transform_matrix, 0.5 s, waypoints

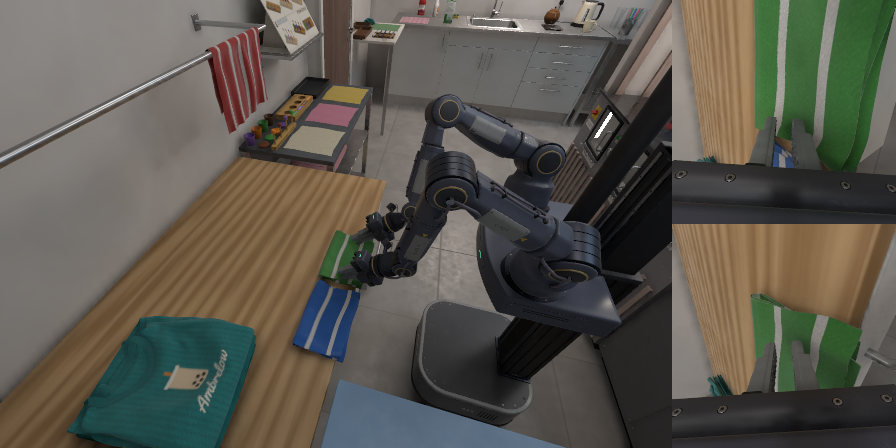R 572 40 849, 76 19 -62, -60 -15 -79, 16. L 576 197 849, 79 -5 -62, -61 4 -79, 16. Base. Camera 427 784 1650, 21 -69 -69, -96 -29 0
right matrix: 0.241 -0.598 0.764 0.572 -0.971 -0.147 0.191 0.040 -0.002 -0.788 -0.616 0.849; gripper: 0.016
left matrix: -0.066 -0.614 0.786 0.576 -0.998 0.040 -0.053 0.197 0.001 -0.788 -0.616 0.849; gripper: 0.016
base: 0.000 0.000 0.000

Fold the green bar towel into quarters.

right matrix: 0.241 -0.597 0.765 0.566 -0.971 -0.147 0.191 0.040 -0.002 -0.789 -0.615 0.845
left matrix: -0.066 -0.613 0.787 0.570 -0.998 0.039 -0.053 0.197 0.002 -0.789 -0.615 0.845
